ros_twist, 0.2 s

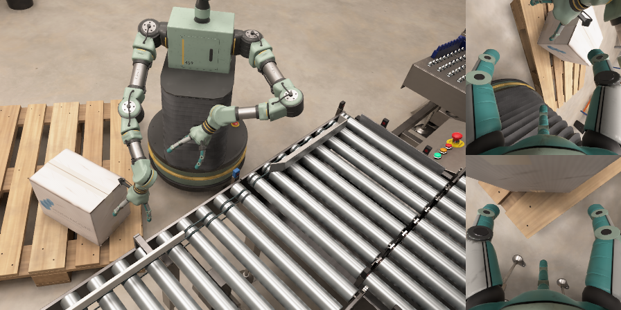R 603 -217 335, -2 -28 -96, -58 79 -21, 142, tips 0 -82 146, 71 41 147, -71 41 146. L 441 -22 541, 19 -60 -78, 51 -62 60, 142, tips 0 82 146, 71 -41 146, -72 -41 146. Camera 1605 126 1788, -69 3 -73, -5 99 9

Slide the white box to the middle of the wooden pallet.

right_twist: {linear: {x: 0.094, y: -0.081, z: -0.024}, angular: {x: -0.27, y: -0.62, z: -0.04}}
right_gripper: {position: 0.142}
right_thumb: {thumb_x: 0.000, thumb_y: 0.000, thumb_z: 0.000}
right_index: {index_x: 0.000, index_y: 0.000, index_z: 0.000}
right_middle: {middle_x: 0.000, middle_y: 0.000, middle_z: 0.000}
left_twist: {linear: {x: 0.000, y: 0.000, z: 0.000}, angular: {x: 0.00, y: 0.00, z: 0.00}}
left_gripper: {position: 0.142}
left_thumb: {thumb_x: 0.000, thumb_y: 0.000, thumb_z: 0.000}
left_index: {index_x: 0.000, index_y: 0.000, index_z: 0.000}
left_middle: {middle_x: 0.000, middle_y: 0.000, middle_z: 0.000}
